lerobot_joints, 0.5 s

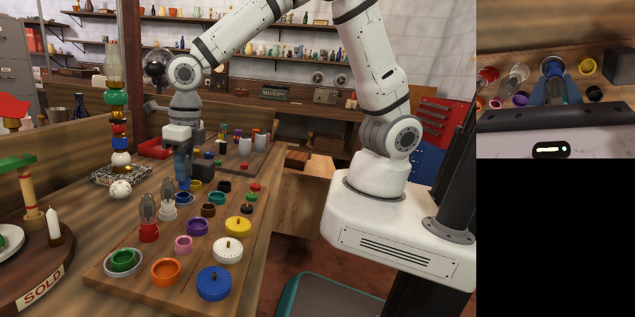R joints -36 30 103 0 48 26, 487 311 97, 0 0 -100, 18 -98 0, 29. Torso joints 384. Camera 167 747 340, 37 -86 -35, -90 -42 9
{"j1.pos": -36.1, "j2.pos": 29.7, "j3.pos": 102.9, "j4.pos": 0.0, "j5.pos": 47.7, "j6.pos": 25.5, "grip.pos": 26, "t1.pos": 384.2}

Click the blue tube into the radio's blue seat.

{"j1.pos": -36.4, "j2.pos": 30.5, "j3.pos": 102.7, "j4.pos": 0.2, "j5.pos": 46.9, "j6.pos": 25.7, "grip.pos": 0, "t1.pos": 384.2}
